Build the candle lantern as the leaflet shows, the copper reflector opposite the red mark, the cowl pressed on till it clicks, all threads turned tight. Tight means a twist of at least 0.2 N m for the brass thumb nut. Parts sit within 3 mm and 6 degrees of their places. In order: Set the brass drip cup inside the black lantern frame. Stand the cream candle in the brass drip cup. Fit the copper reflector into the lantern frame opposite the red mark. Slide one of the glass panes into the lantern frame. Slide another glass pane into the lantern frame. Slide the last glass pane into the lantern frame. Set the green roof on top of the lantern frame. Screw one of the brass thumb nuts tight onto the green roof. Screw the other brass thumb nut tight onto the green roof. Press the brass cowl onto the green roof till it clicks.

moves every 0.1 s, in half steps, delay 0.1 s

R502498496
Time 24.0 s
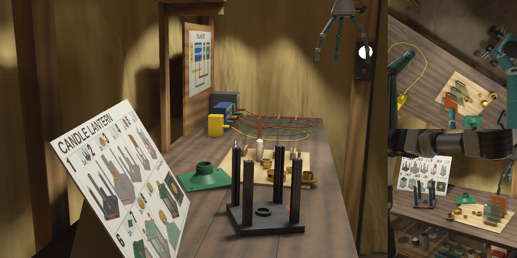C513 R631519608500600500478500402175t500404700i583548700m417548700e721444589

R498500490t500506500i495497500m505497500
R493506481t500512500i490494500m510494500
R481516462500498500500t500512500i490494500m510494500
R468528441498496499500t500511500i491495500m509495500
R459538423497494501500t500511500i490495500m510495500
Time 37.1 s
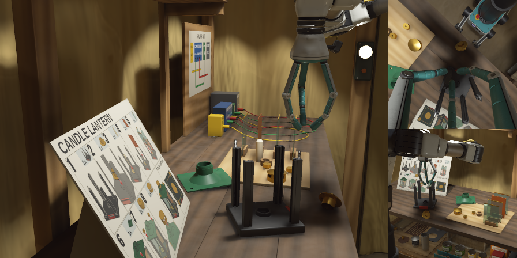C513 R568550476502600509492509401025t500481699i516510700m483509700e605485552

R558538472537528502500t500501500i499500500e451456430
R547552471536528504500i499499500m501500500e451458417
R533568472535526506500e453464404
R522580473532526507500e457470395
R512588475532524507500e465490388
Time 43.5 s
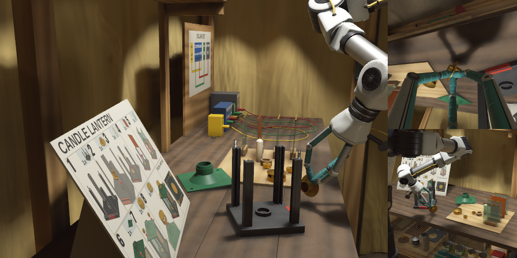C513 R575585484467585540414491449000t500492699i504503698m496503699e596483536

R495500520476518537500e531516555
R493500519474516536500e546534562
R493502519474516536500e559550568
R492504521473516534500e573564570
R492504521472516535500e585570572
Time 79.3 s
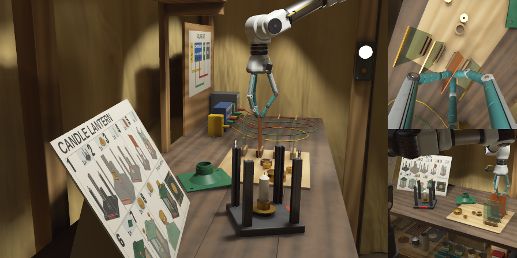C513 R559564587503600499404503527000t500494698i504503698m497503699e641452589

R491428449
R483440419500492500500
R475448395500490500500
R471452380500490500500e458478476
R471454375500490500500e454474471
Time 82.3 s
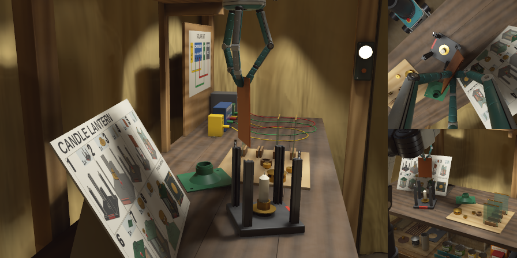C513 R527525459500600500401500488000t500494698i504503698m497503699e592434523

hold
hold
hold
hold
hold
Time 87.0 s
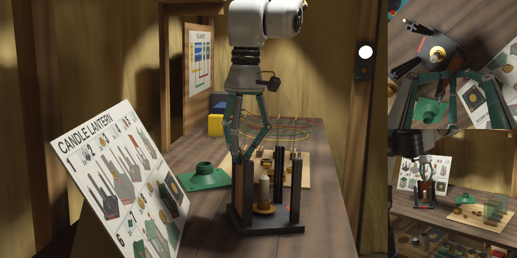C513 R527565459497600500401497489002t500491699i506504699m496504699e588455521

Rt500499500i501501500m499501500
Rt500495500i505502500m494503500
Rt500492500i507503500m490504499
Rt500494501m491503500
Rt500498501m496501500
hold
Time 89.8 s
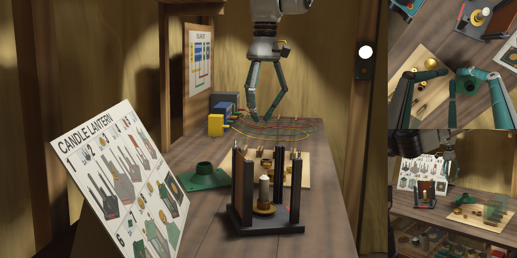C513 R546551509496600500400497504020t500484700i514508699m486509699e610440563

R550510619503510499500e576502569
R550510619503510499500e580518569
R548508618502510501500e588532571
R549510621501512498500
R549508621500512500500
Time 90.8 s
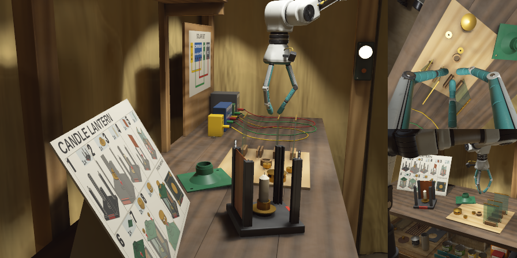C513 R566557564497600500402497521020t500484700i514508699m486509699e648450591

R541504599500510500500
R533504575
R522502551501504498500
R512500526
hold
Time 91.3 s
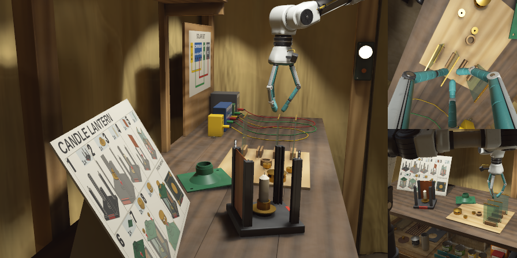C513 R574558582497600500404497526020t500484700i514508699m486509699e660453596

hold
R502498496502500501500
hold
hold
R502504496
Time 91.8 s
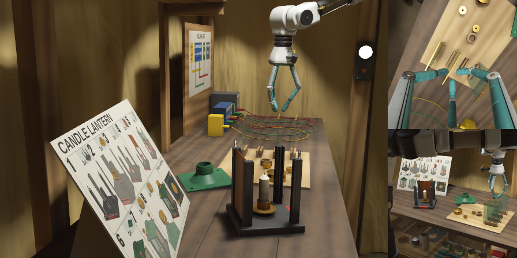C513 R574558583497600501404497527020t500484700i514508699m486509699e661453596

R504514497
R504530497500502500500
R504542497t500503500i498499500m502499500
R502540496t500505500i496498500m504498500
R502530496t500505500i496498500m504498500
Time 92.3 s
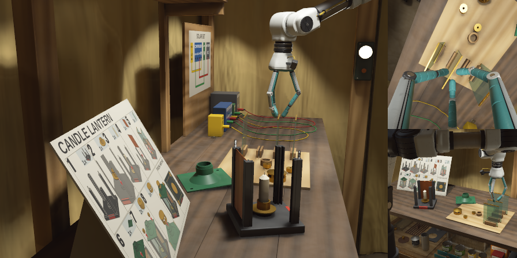C513 R574564583498600501404497527018t500485700i513508699m487508699e660454595

R502516496t500505500i496498500m504498500
Rt500505500i496498500m504497500
Rt500505500i496497500
Rt500501500i496497500m504497500
Ri501500500m504497500
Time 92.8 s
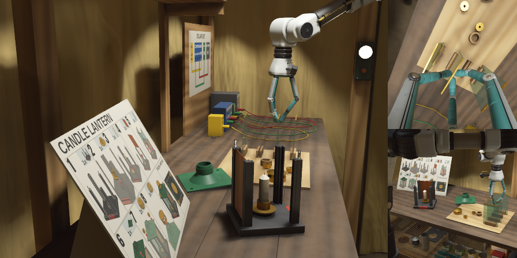C513 R574568583497600501404497527006t500492700i508505700m492505700e659456595

Rm505497500
Rt500503499i498498499m501499499
Rt500511496i487492495m511493495
Rt500519492i478487490m520487489
Rt500524489i474484486m527483485
Rt500522490
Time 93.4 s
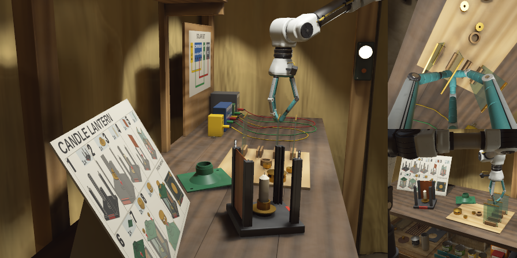C513 R574568583497600501404497527000t500493699i505504699m495504699e659456595

Rm525483486
Rt500521491i476483487
hold
R499494497
hold
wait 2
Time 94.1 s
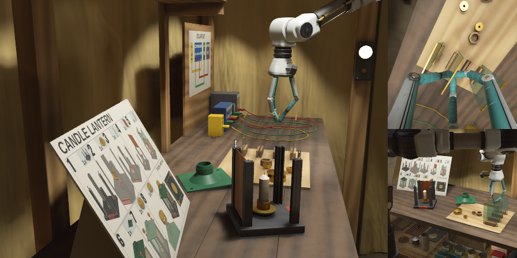C513 R574568583497600501404497527000t500494699i504504699m496504699e659456595

R504484497
R502470496
R501450494500498500500
R500434487500496500500e514480502
R495428469500488500500e504476500
R490432447501480498500m524482486e495474497
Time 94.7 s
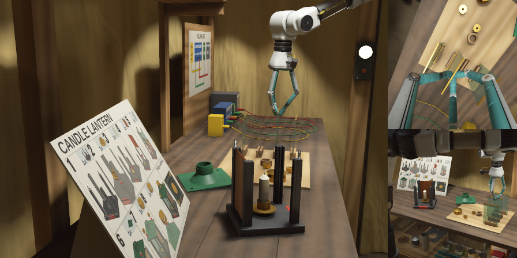C513 R574561582497600501404497527000t500494699i504504699m496504699e661454596

R484444422501468498500e475478492
R478454401501460498500e463480489
R477460391501456498500e454478485
R475460386501454498500
R476462387501454498500
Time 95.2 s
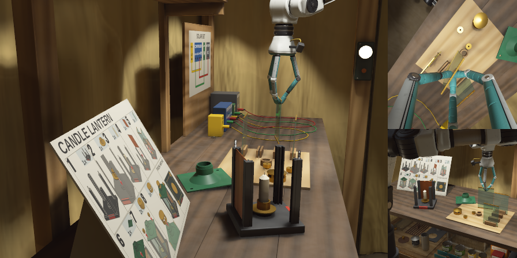C513 R570549566497600501400497503000t500494699i504504699m496504699e655449594

R476462387501454498500i477482487m524482486
R476462389500454500500
R476462389500454500500e436472467
R476462387501454498500
R476462387500454500500
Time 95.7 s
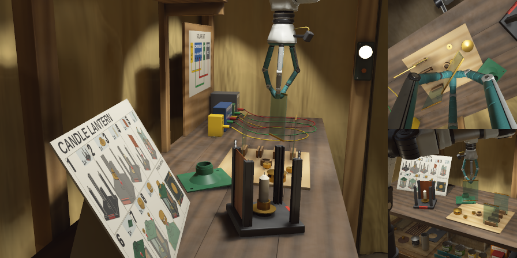C513 R565542542498600501405498469000t500494699i504504699m496504699e641444588

R476464387498456499500
R476464389498456499500
R476462389500454500500e436478449
R476462389500454500500e435474442
R476462387500454500500
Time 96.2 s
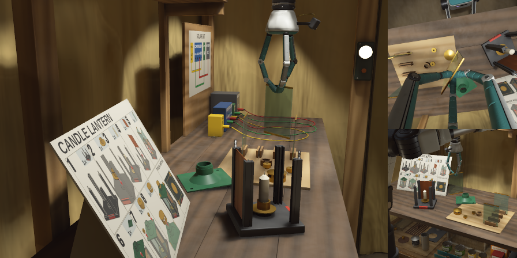C513 R559534518499600500421499438000t500494699i504504699m496504699e626438577

R476462387500454500500
R476464389501454498500
R476464389501454498500t499521491i477481486m523481486
R476468389500456500500e442488426
R476470387500456500500e446488423
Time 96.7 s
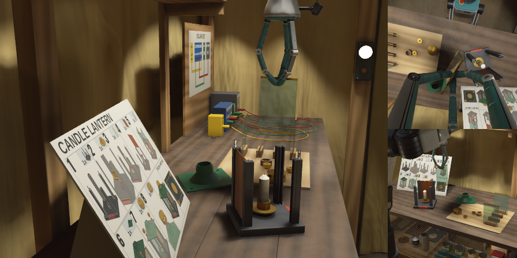C513 R553526494499600501447500415000t500494699i504504698m496504699e611434562

R476472387500454500500e448492420
R476476387500454500500e450498419
R476480389498454499500e455502419
R477482391498456499500
R479482399500460500500
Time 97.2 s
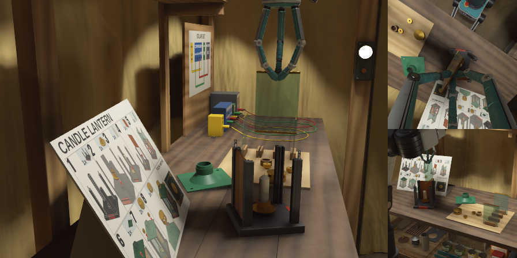C513 R548521470500600501479500402000t500493699i504503698m496503699e599432543

R482486412499464502500
R485490424499468502500
R488498437499474502500
R492518452500480500500e483516456
R496540467500488500500e484526468
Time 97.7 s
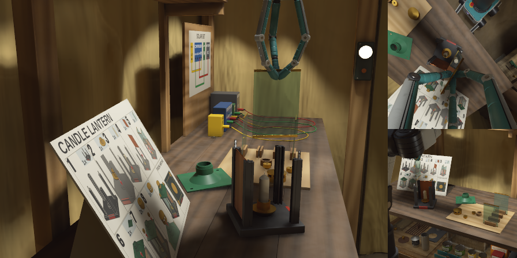C513 R544519451500600500506500400000t500493699i504503698m496503699e593434528

R498548481500494500500e490526484
R500542491
R502524496
hold
hold
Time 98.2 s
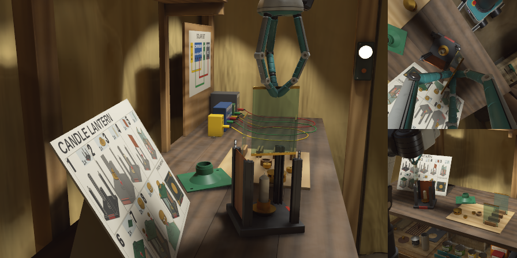C513 R543528447500600500512500401000t500493699i504503698m496503699e591438524

Rt499521491i478482487
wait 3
R501498498
R501500498t499522491
Rt499522491
Rt499522491
Rt499522491i479482487
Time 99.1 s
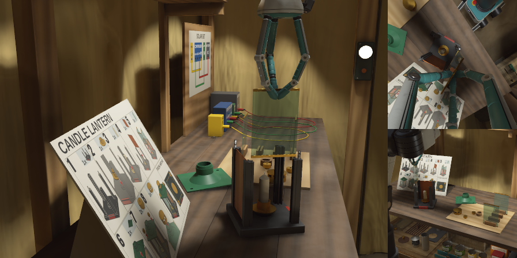C513 R543528447500600500512500401000t500493699i504503698m496503699e591439524

Rt499522491m523481486
Rt499522491
Rt499522491
R504500495t499522491
R504502495t499522491
R504506497t499522491
R502508496t499522491
R502510496t499522491i479482488
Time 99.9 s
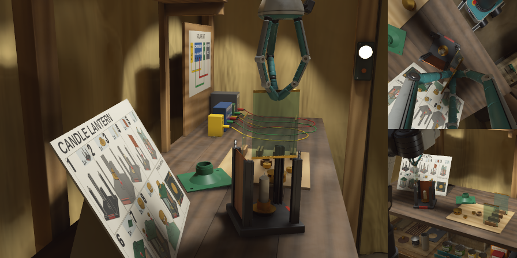C513 R543529447500600500512500401000t500493699i504503698m496503699e591439524

R502510496t499522491
R501510498t499522491
R503508499t499522491
Rt499522491
Rt499522491i480482488
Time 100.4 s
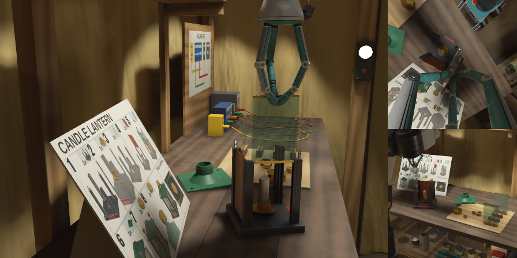C513 R543532447500600500512500401000t500493699i504503698m496503699e590441524

R502498496t499522491
Rt499522491
Rt499522491m522481487
R502504496t499522491
R502516496t498522491
R502538496t498522491
R501562498502498501500t498522491e493534492
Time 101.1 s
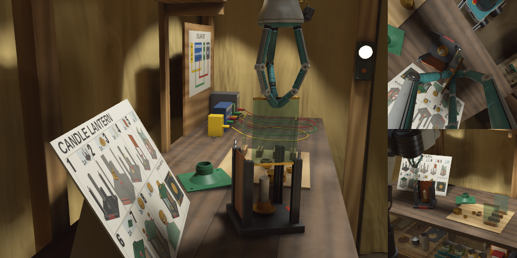C513 R543533447500600500512500401000t500493699i504503698m496503699e590442524

R501582498t498522491e492542489
R499594497t498522491e491552487
R501598498500500500500t498522491e491558487
R503596499t498522491e494560490
R504580497t498522491e495548491
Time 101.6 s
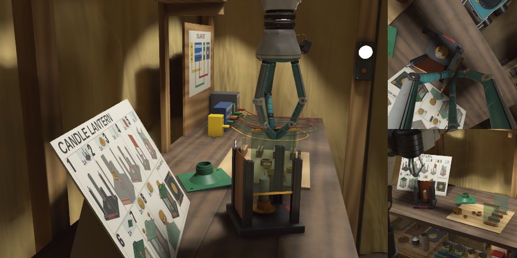C513 R543551447500600501512501401000t500493699i504503698m496503699e588451521

R504560497t498522491i481482488
R502536496t498522491
R501524498t498522491
R503518499t499511496i490491495m511490494
Rt500501500i499500500m500500501
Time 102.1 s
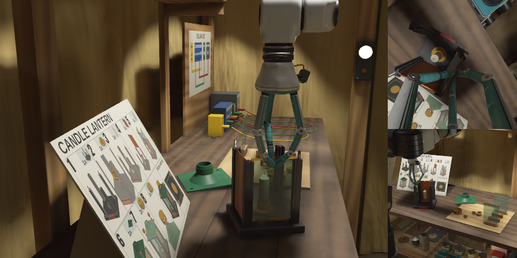C513 R543564447500600501512501401000t500493699i504503698m496503699e588458520

R501502498t500499500i501501500m499501500
Rt500499500i501501500m499501500
Rt500498499i502500499m498500499
Ri502500500m498500500
Rt500493500i507503500m492504500
Rt500494501i507503501
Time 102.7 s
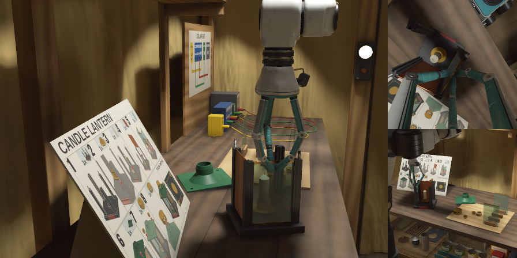C513 R543565447500600500512500401005t500489699i507505698m494505699e588459520

Rt500496501
hold
Ri501501500
hold
hold
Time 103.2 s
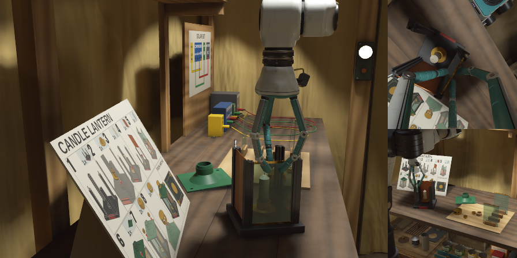C513 R543565447500600500512500401020t500483700i514508699m486509699e588459520

R502486496
R501470498
R503446499
R505432503500498500500
R508440511500496500500e505462518
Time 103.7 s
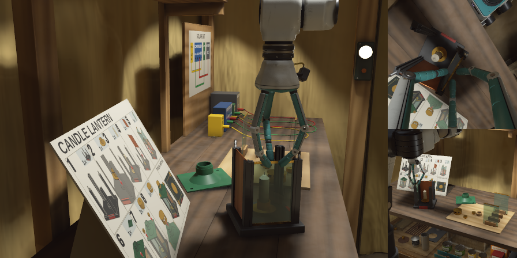C513 R542561447500600500512500401020t500483700i514508699m486509699e588457521

R511460523500494500500
R520480547500488500500
R528492571500482500500
R537498595500474500500
R542500611502472501500e540488601
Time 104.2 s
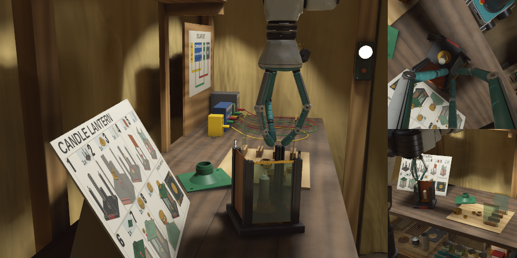C513 R545553454499600500519500402020t500483700i514508699m486509699e590451530

R545500619503470499500e549482606
R546498622503468499500e554484601
R546498622501468498500e562490603
R546500622500468500500e569494602
R546502622500468500500e575494598
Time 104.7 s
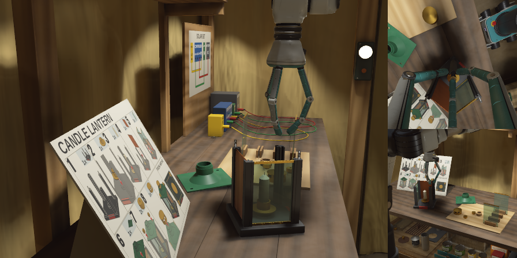C513 R554553481499600501541501409020t500483700i514508699m486509699e601448553

R547504620502468501500
R545504619503468499500
R545504619503468499500
R544504621503468499500
R546506622502470501500e598502573
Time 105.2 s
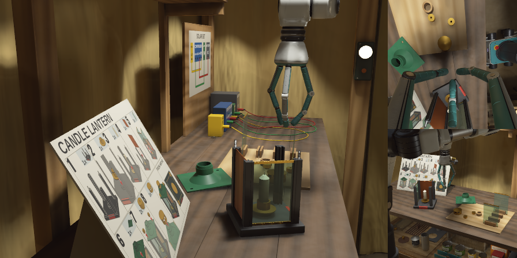C513 R564554508498600500562501421020t500483700i514508699m486509699e619447573

R546506622502470501500e602504569
R547506620502468501500e600504559
R547504620503468499500
R545504619503468499500
R547504620503468499500e613528547
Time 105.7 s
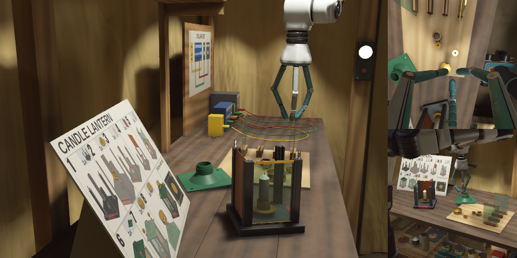C513 R573556535498600501579502438020t500483700i514508699m486509699e641448588

R546504622502468501500e611532537
R546506622502470501500
R544506621502470501500
R541502613502470501500
R540502601503472499500e570510511
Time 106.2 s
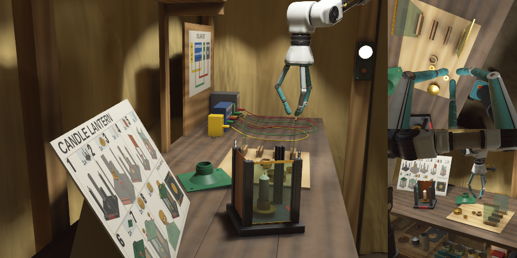C513 R582557562497600500591503459020t500483700i514508699m486509699e664454596

R530502576503480499500
R521500550503486499500
R510502525
hold
hold
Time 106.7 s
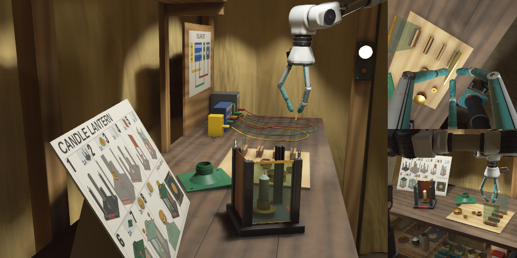C513 R588558579498600501596503473020t500483700i514508699m486509699e675455598

R502496496
hold
hold
hold
R501506498
R502516496
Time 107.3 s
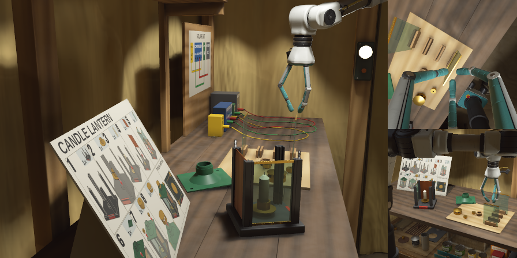C513 R588558579498600501596503473020t500483700i514508699m486509699e675455598

R502532496
R502540496t500503499i498499500m501499500
R502540496499500502500t500506500i496498501m503497501
R502530496m503498500
R502516496t500504500i496497500m504497500
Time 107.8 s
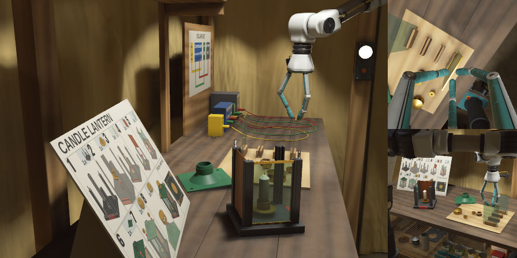C513 R588565579498600501596502473016t500487699i512507699m487508699e673457598

Rt500505500i495497500m505497500
Rt500505500i495497500
Rt500500499i495497500m505497500
Rt500499499i500499499m505497499
R501498498t500503499i497498499m502499499
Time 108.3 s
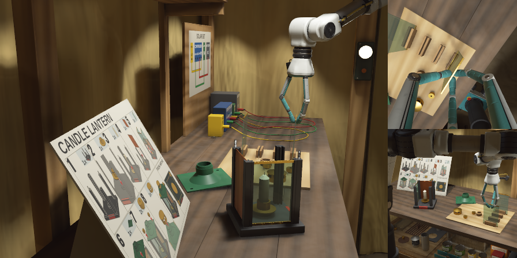C513 R588568579497600501596503473005t500491700i507505701m493505700e672457598

Rt500512497i488493495m510494495
Rt500519493i478487489m520488489
Rt500523490i473483484m527483484
Ri474483485m526483485
hold
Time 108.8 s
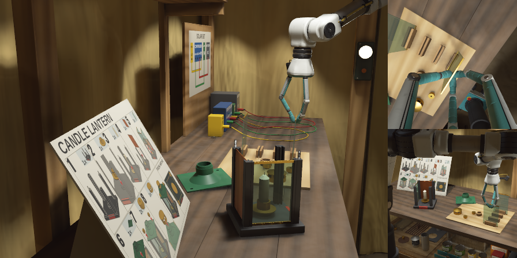C513 R588568579497600501596503473000t500493699i504504699m496504699e672457598

Rm525484487
hold
hold
R502494496
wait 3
R502484496
R502470496
R501450494
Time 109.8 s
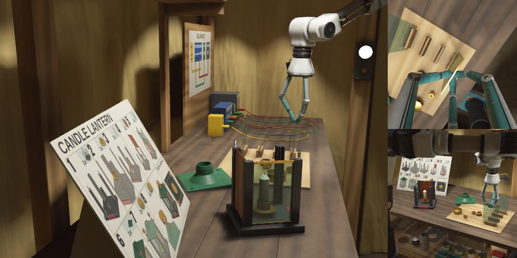C513 R588567579497600501596503473000t500494699i504504699m496504699e673457598

R500434487500498500500
R493430468501496498500
R486432445501494498500
R478444416501492498500
R470450395500490500500
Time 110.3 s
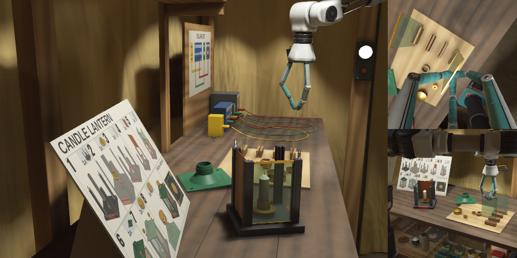C513 R587555574497600501597503475000t500494699i504504699m496504699e674455598

R467456383499488497500i475482486e428478488
R466458377499488497500e419474484
R466460377501488498500e418470481
R466460377500488500500e414468472
R467458378500488500500
